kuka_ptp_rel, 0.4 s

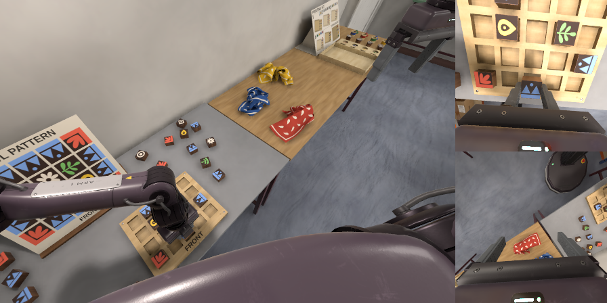R joints -3 143 -5 90 -80 53 94, 395 -500 1283, 0 0 -100, 0 100 0, 110. L joints 72 27 -108 114 -73 -25 26, 306 73 861, 0 1 -100, 50 -87 -1, 39. Torso joints 814. Base. Camera 125 -22 1515, 56 -17 -81, -28 -96 0

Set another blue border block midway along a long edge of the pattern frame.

R: PTP_REL {A1 0.23, A2 0.02, A3 0.19, A4 0.38, A5 -0.07, A6 -0.11, A7 0.32}
L: PTP_REL {A1 2.45, A2 -7.28, A3 -6.82, A4 -4.22, A5 1.95, A6 0.39, A7 4.37}
L: GRIP(28.8)
